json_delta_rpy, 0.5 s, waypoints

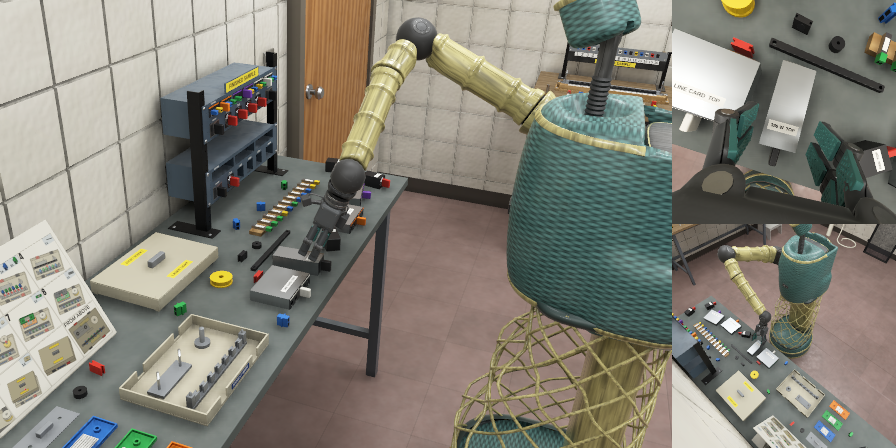R 674 161 955, 37 3 -93, 9 -100 1, 73. Base. Camera 83 1638 1851, 30 -83 -46, -93 -35 4

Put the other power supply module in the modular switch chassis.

{"arm": {"position": {"x": -1.0, "y": 0.8, "z": -42.6}, "rotation": {"roll": 0.2, "pitch": 0.2, "yaw": 0.2}}}
